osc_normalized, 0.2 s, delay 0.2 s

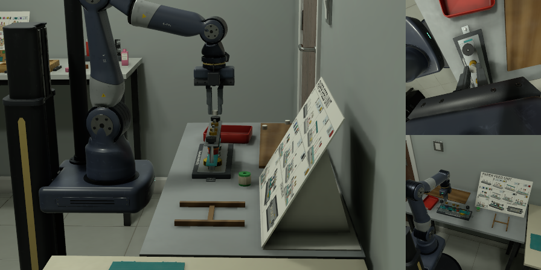R 372 -33 134, 0 0 -100, 100 0 0, 16. Base. Camera 464 -1880 570, -7 96 -27, 100 6 -2

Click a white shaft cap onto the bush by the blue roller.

[-0.001, -0.001, -0.001, 0.000, 0.000, 0.000, 1.00, 0.000, 0.000, 0.000]
